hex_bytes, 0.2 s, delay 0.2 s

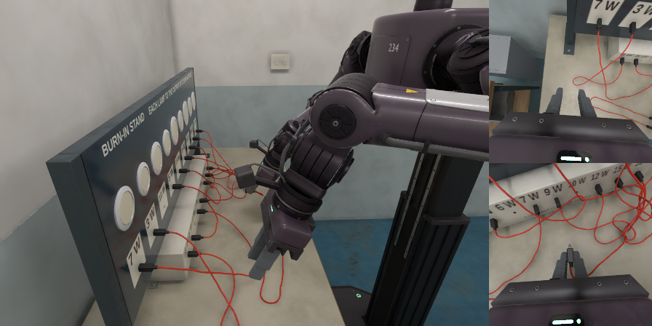R 20 490 808, -54 84 12, 22 1 98, 12. L 18 339 324, -41 91 -1, -3 0 100, 30. Base. Camera 596, 0 43 90, 100 1 0

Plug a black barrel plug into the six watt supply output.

90B60A8D487E7FE732FFF7FF7FA801800800800BA3800800800
